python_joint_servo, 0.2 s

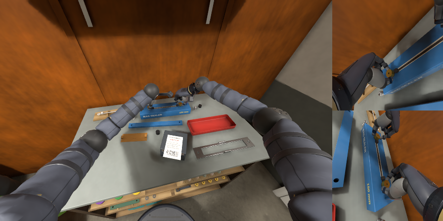R joints 78 24 -80 60 90 -50 -35, 713 -97 71, 18 -6 -98, 48 88 4, 9, tips 17 30 124, 17 64 125, 7 43 66, -10 40 59, -21 40 53. L joints 59 11 -51 75 12 -91 47, 681 108 72, 2 19 -98, -98 -18 -5, 10, tips 14 -29 124, 16 -65 126, 6 -44 66, -10 -40 59, -22 -40 53. Torso joints 630. Base. Head 0 43. Camera 133 0 547, 73 0 -68, 0 -100 0
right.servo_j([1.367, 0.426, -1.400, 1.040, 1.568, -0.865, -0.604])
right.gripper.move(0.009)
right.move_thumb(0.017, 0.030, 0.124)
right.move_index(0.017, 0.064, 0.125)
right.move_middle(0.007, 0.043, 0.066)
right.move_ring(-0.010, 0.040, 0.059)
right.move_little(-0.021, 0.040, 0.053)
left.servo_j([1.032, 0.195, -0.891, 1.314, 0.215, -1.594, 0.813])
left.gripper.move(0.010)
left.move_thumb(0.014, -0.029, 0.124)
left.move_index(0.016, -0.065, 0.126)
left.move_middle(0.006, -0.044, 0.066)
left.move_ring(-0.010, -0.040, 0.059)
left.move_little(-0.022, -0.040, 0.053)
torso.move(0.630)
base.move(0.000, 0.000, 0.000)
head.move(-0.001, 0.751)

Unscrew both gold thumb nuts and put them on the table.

right.servo_j([1.340, 0.367, -1.296, 0.867, 1.748, -1.001, -1.040])
right.gripper.move(0.000)
right.move_thumb(0.017, 0.054, 0.115)
right.move_index(0.019, 0.041, 0.116)
right.move_middle(0.007, 0.043, 0.063)
right.move_ring(-0.010, 0.041, 0.057)
right.move_little(-0.021, 0.040, 0.052)
left.servo_j([1.063, 0.102, -0.888, 1.189, 0.113, -1.713, 0.985])
left.gripper.move(0.000)
left.move_thumb(0.019, -0.054, 0.115)
left.move_index(0.019, -0.040, 0.116)
left.move_middle(0.006, -0.043, 0.064)
left.move_ring(-0.010, -0.041, 0.057)
left.move_little(-0.022, -0.041, 0.051)
head.move(0.001, 0.751)
